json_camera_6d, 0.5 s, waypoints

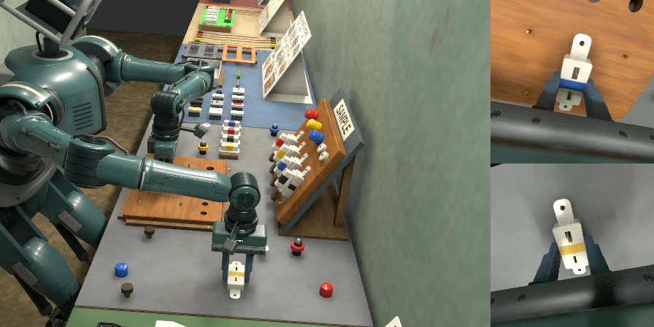R -19 238 1220, -8 88 47, -100 -8 -2, 35. L -208 39 1484, -8 88 47, 0 47 -88, 35. Base. Camera 1595, 8 -88 -46
{"right": {"position": [-0.019, 0.238, 1.220], "rotation": [-0.020, 0.469, -0.883, -0.997, -0.077, -0.018], "gripper": 0.035}, "left": {"position": [-0.208, 0.039, 1.484], "rotation": [0.997, 0.067, 0.035, -0.001, 0.471, -0.882], "gripper": 0.035}, "base": [0.000, 0.000, 0.000]}

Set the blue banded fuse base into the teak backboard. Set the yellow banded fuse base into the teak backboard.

{"right": {"position": [-0.019, 0.238, 1.221], "rotation": [-0.008, 0.469, -0.883, -0.997, -0.070, -0.028], "gripper": 0.000}, "left": {"position": [-0.212, 0.039, 1.484], "rotation": [0.996, 0.087, 0.023, -0.021, 0.470, -0.882], "gripper": 0.026}, "base": [0.000, 0.000, 0.000]}
